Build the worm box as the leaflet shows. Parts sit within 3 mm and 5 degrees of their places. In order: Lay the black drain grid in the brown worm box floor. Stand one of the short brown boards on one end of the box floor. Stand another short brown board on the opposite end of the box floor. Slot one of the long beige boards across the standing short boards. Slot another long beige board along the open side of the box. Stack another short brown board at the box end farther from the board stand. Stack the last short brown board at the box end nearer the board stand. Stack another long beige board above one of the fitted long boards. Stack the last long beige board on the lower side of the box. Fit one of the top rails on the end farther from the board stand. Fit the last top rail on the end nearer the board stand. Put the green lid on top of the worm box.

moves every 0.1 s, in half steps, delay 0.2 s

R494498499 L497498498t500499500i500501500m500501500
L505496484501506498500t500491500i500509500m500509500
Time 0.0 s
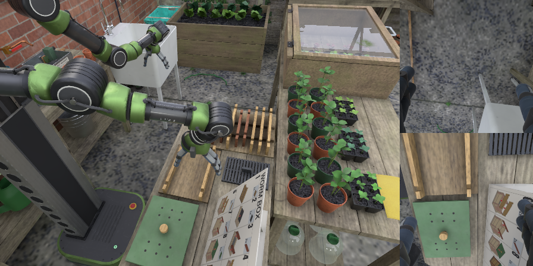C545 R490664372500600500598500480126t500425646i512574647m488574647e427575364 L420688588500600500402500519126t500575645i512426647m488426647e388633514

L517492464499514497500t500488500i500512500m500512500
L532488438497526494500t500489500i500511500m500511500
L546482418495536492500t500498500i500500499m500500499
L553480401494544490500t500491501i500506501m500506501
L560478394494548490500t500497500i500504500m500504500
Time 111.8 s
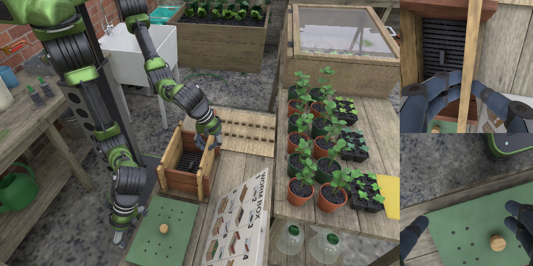C545 R434694333494599511543493590099t500441645i512558647m488558647e404676409 L499670399494600505597507476007t500512645i512489647m488488646e449643474

L497500501
L498502503498500499500
L498504503496500500500
L499508506
L499508506
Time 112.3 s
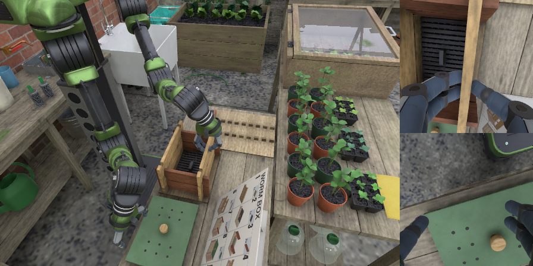C545 R434695333494599511543493590099t500441645i512558647m488558647e404676409 L499671399494600505597507476007t500512645i512489647m488488646e449643474

L500510504
L499508502
L499508502
L498504503
hold
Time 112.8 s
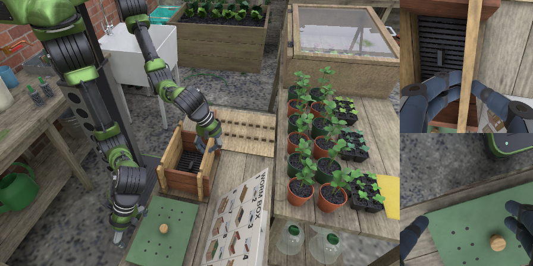C545 R434694333494599511543493590099t500441645i512558647m488558647e404676409 L499674399494600503597507476007t500512645i512489647m488488646e449645475

hold
hold
hold
L498502503t500493497i500507497m500506498
Lt500501500i500501500m500501500
Lt500502500i500498500m500498500
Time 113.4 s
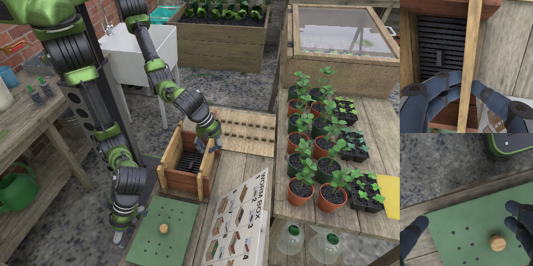C545 R434694333494599511543493590099t500441645i512558647m488558647e404676409 L499674399494600503597507476007t500512645i512489647m488488646e449645475

L498500503t500502500i500497500m500497500
Lt500503500i500496500m500496500
hold
Li500497500
Lt500501500i500497500m500498500
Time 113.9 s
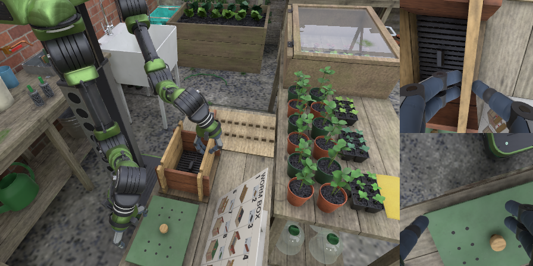C545 R434695333494599511543493590099t500441645i512558647m488558647e404676409 L499675399494600503597507476014t500516645i512485647m488485646e449645476

Lt500501500
L499496502t500502500
R499492502 L499492502
R499482502e501484498 L499482502e503482499
R499468502e501470498 L498470503e502470501
R498456503e501456498 L498456503e502456501
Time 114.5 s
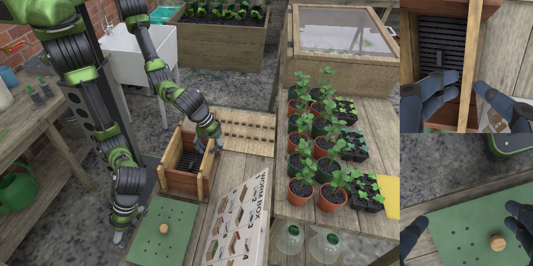C545 R434694333494599511543493590099t500441645i512558647m488558647e405675409 L499674399494600503597507476019t500519645i512482647m488483646e449645475

R498446503e502452497 L498446503e501450498
R498438503e503450495 L498438503e502446497
R499442502e503450495 L499442502e502446497
R499448502e502450497 L499448502e501448498
R499450502e501450498 L499450502e503450499
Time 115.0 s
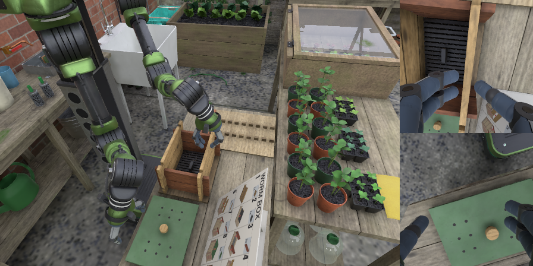C545 R434684333494599511543493590099t500441645i512558647m488558647e405667408 L499665399494600503597507476020t500519645i512482647m488483646e449636475

R498448503e501450498 L498448503e503450499
R498450503e501450498 L498450503e502450501
R498450503e501450498 L498450503e503450499
R498452503e501450498 L498452503e503450499
R499450502e501450498 L498450503e501450498
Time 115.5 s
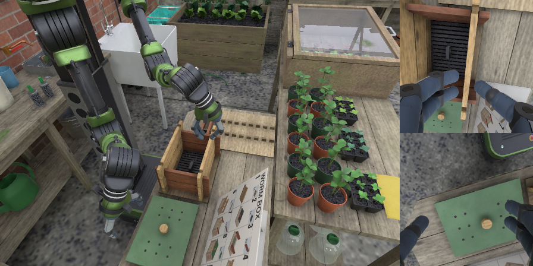C545 R434673333494599511543493590099t500441645i512558647m488558647e405656408 L499653399494600503597507476020t500519645i512482647m488483646e449625475

R499448502e502450497 L498448503e501448498
R499450502e501450498 L499450502e501450498
R498452503e501452498 L499452502e503450499
R498452503e501452498 L498454503e503452499
R498450503e501452498 L498450503e503450499
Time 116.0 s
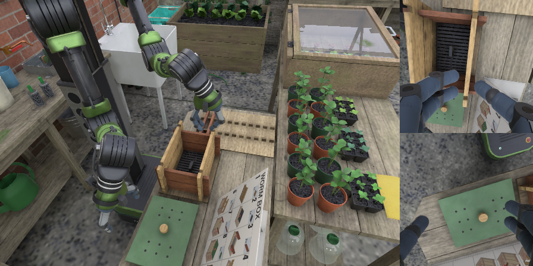C545 R434662333494599511543493590099t500441645i512558647m488558647e405645408 L499642399494600503597507476020t500519645i512482647m488483646e449614475

R498450503e501450498 L498450503e503450499
R498452503e501450498 L498450503e503450499
R498452503e501450498 L498452503e503450499
R499456502e500452500 L498456503e502452501
R499464502e499454502 L498464503e501454503
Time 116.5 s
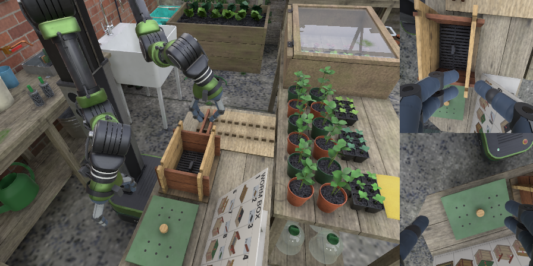C545 R434651333494599511543493590099t500441645i512558647m488558647e405634408 L499631399494600503597507476020t500519645i512482647m488483646e449603475

R498478503e499468502 L498478503e501470503
R498488503
hold
hold
hold
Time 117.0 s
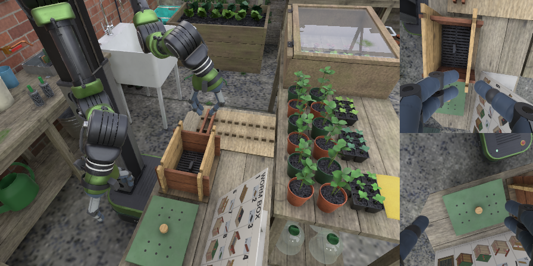C545 R434645333494599511543493590099t500441645i512558647m488558647e404626409 L499625399494600503597507476020t500519645i512482647m488483646e449596476

hold
R509498528500494500500t500503500i500498500m500498500 L495500527497498501500t500504501i500496500m500495501
R520502556498486499500t500512500i500489500m500489500 L493504556495494504500t500512501i500488500m500487501
R536504589498478499500t500512500 L491508590494488506500t500520500i500480500m500479500
R545504608498474499500t500512500i500489500m500489500 L491510611493484508500t500525500i500475500m500474500
R553506622499470497500t500512500i500489500m500489500 L489512626493482508500t500527500i500472500m500472500
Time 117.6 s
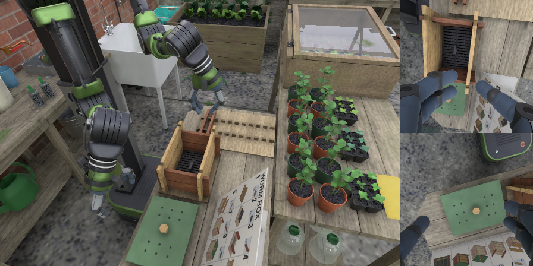C545 R436645336493599511540493591093t500445646i512555647m488555647e404627412 L498625403493600502597507477028t500523646i512478647m488478647e448599479

R555508628501468498500t500512500i500489500m500489500 L488514630493482508500t500522500i500477500m500478500
R555512628501466498500t500512500i500488500m500488500 L486514631495482509500i500486499
R555514628501466498500t500512500i500488500m500488500 L486516631495482509500m500494499
R555516628502464497500t500512500i500488500m500488500 L487516632492482509500
R557518629502462497500t500512500i500487500m500487500 L486516634492482509500
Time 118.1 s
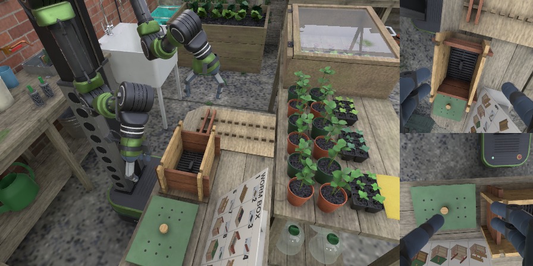C545 R448647362492599508518494598057t500464646i512538647m488538647e398630427 L496628429488599495599512490096t500557646i512444647m488444647e445615497

R558520627500460496500t500505500i500487500m500487500 L486518634490480508500
R559524628500460496500t500505500i500494500m500494500 L486518634491480507500
R559526625502458497500t500501499i500499499m500499499 L486518634491480507500
R559530625502458497500t500507498i500497498m500497498 L486518634491480507500
R560532623502456497500t500503500i500497500m500497500 L487518632491480507500
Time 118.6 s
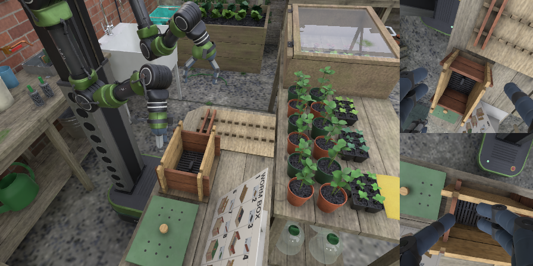C545 R461652391492600505488494599026t500477646i512521647m488520647e390631434 L493632459483597485598518504100t500559646i512442647m488442647e438625518

R561536622502454497500t500504499i500495499m500495499 L487520632491480507500
R562538620502454497500t500508497i500492498m500492498 L486520631490480506500
R562540620503452495500t500499500i500501500m500501500 L486520631490482506500
R562542620505452496500i500502501m500502501 L485518624490482506500
R562544620505450496500 L488516611491484504500
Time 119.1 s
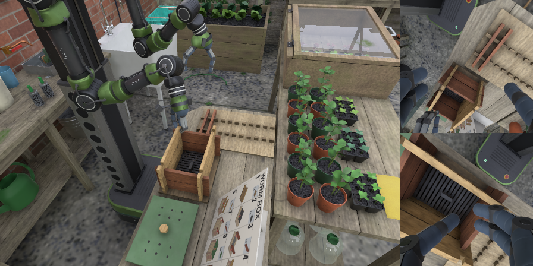C545 R474659418492600502455495589015t500484644i512516645m488516645e389631435 L490637488481595475596523517100t500559646i512442647m488442647e424630536

R563546618504450498500 L489514589494486503500
R562548615504448498500t500499501 L491510567495490501500
R563550614505448496500 L494506538497494501500
R562556611505448496500
R558566606505452496500
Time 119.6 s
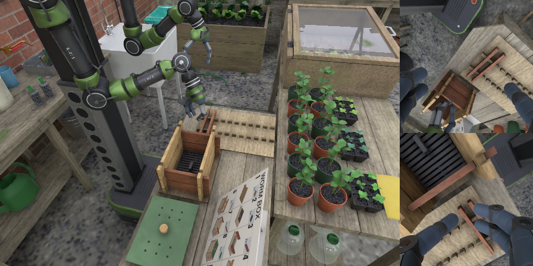C545 R488669445493600501424494565020t500481645i512518646m488518646e396631437 L488640512482592465592528527100t500559646i512442647m488442647e411631543

R556576598504454498500
R545586582504462498500
R535592563504470498500 L497498501
R521584540504482498500
R511568520502490497500
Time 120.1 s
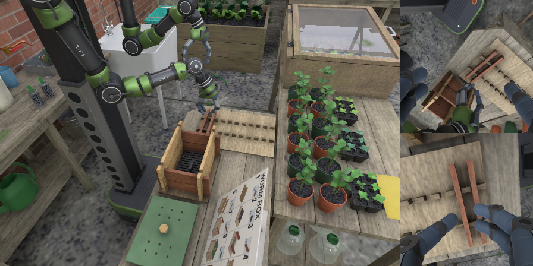C545 R501685468494600500406494533020t500481645i512518646m488518646e407629442 L488641514482592465592528528100t500559646i512442647m488442647e410631543

R505540508
R500518500
hold
hold
R498500499
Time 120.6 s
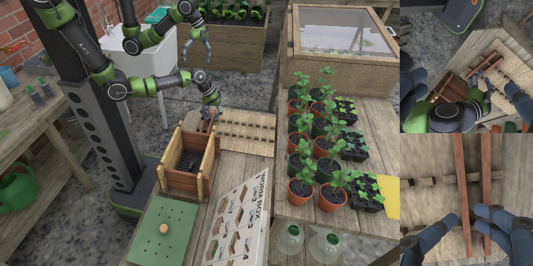C545 R504699474495600501403495524020t500481645i512518646m488518646e411628444 L488641514482592465592528528100t500559646i512442647m488442647e410631543

hold
hold
hold
R498500496 L498500496
hold
hold
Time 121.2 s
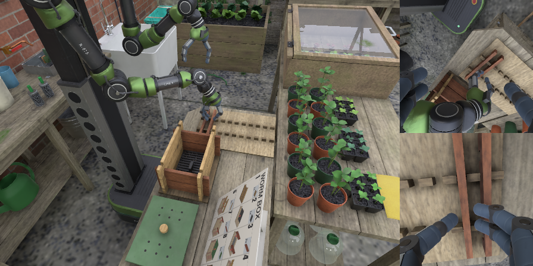C545 R504699474495600501403495525020t500481645i512518646m488518646e411628444 L488641514482592465592528528100t500559646i512442647m488442647e410631543

R498498499
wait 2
R497500501t500502500i500499500m500499500
R498506499t500506498i500496499m500496499
R498510499502500501500t500502499i500499500m500498500
R498512499t500506498i500495499m500495499
R498512499t500501500i500499500m500499500
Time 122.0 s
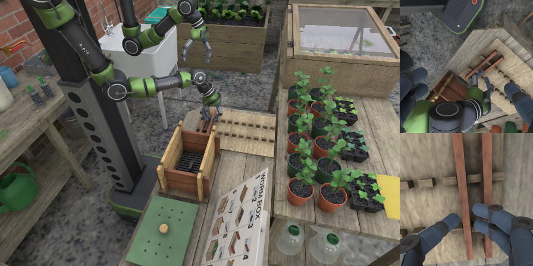C545 R504700473495600501403495525015t500484645i512516646m488516646e411628444 L488641513482592465592528528100t500559646i512442647m488442647e410631543

R498514499t500504499i500497499m500497499
R498512499t500497502i500502501m500502501
R498512499
R498512499
R498512499
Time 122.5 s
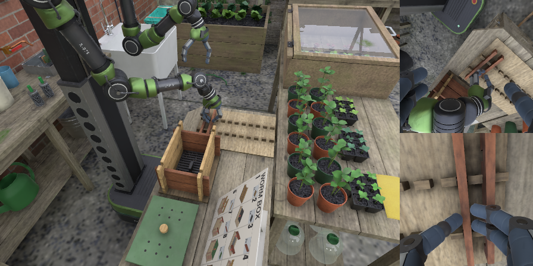C545 R504703473495600502403494525012t500486645i512514646m488514646e412628444 L488641513482592465592528528100t500559646i512442647m488442647e410631543

R498510499t500499500m500501500
R498510499
R498510499
hold
hold
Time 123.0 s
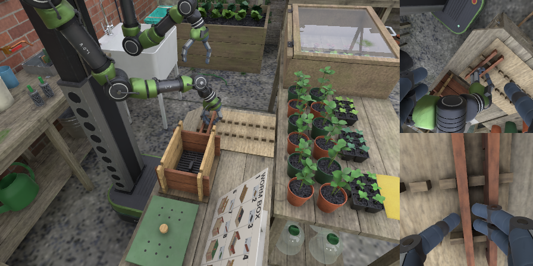C545 R504706473495600502403494525016t500483646i512516647m488516647e412627445 L488641513482592465592528528100t500559646i512442647m488442647e410631543

hold
Rt500502500i500498500m500498500
Rt500505500i500495500m500495500
Rt500505500
Rt500505500i500495500m500495500
Rt500502499i500499499m500499499
Rt500508496i500494497m500494497
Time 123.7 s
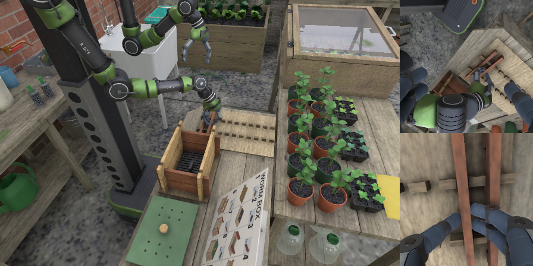C545 R504706473495600502403495525010t500486646i512513647m488513647e412627445 L488641513482592465592528528100t500559646i512442647m488442647e410631543

Rt500514493i500490495m500490495
Rt500516492i500487495m500488495
Rt500515493m500488495
R497480501
R497454501t500514494
